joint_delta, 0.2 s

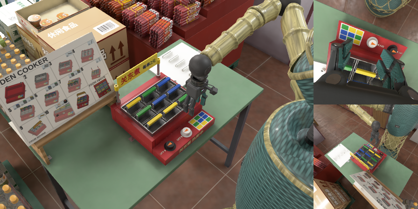R joints 117 52 67 136 -80 -77 -96, 508 -154 198, 0 1 -100, 7 100 1, 70. Torso joints 669. Base. Camera 79 664 1233, 41 -52 -75, -79 -61 0

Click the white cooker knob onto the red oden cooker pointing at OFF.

R508504504498513490492500 T501
